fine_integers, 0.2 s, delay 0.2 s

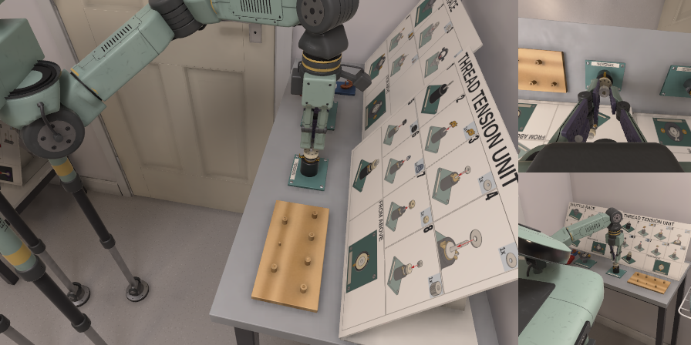R 759 -58 100, 0 0 -100, 19 98 0, 16. Camera 642 -589 529, 1 71 -70, 100 -4 -2
75875,-5830,9954,3050,31249,-51,1597

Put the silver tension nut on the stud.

75866,-5825,9602,3105,31240,-50,1176
